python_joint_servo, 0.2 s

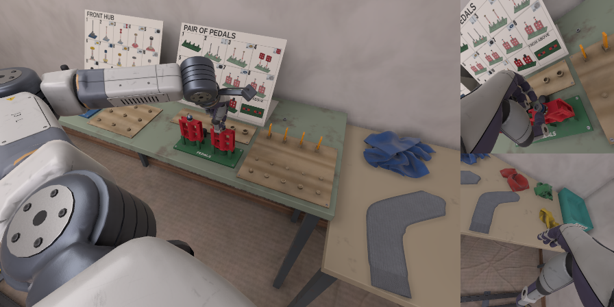R joints 62 101 -41 120 -89 71 -156, 425 -440 254, 0 0 -100, 100 0 0, 96, tips 15 -12 123, 21 106 124, 4 106 125, -13 107 122, -28 104 102. L joints 108 95 -110 127 53 -76 71, 438 459 115, 0 -1 -100, -82 -57 0, 11, tips 17 -29 107, 17 -65 108, 7 -43 74, -10 -40 66, -22 -39 59. Torso joints 677. Base. Head 47 46. Camera 104 60 534, 47 51 -72, 74 -68 0
right.servo_j([1.078, 1.760, -0.717, 2.099, -1.559, 1.246, -2.720])
right.gripper.move(0.096)
right.move_thumb(0.015, -0.012, 0.123)
right.move_index(0.021, 0.106, 0.124)
right.move_middle(0.004, 0.106, 0.125)
right.move_ring(-0.013, 0.107, 0.122)
right.move_little(-0.028, 0.104, 0.102)
left.servo_j([1.889, 1.659, -1.911, 2.213, 0.932, -1.328, 1.247])
left.gripper.move(0.011)
left.move_thumb(0.017, -0.029, 0.107)
left.move_index(0.017, -0.065, 0.108)
left.move_middle(0.007, -0.043, 0.074)
left.move_ring(-0.010, -0.040, 0.066)
left.move_little(-0.022, -0.039, 0.059)
torso.move(0.677)
base.move(0.000, 0.000, 0.000)
head.move(0.828, 0.800)

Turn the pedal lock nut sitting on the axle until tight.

right.servo_j([1.078, 1.759, -0.717, 2.098, -1.559, 1.246, -2.720])
left.servo_j([1.843, 1.481, -1.895, 2.178, 0.933, -1.660, 1.781])
left.move_thumb(0.017, -0.028, 0.107)
left.move_middle(0.006, -0.043, 0.074)
left.move_little(-0.021, -0.039, 0.059)
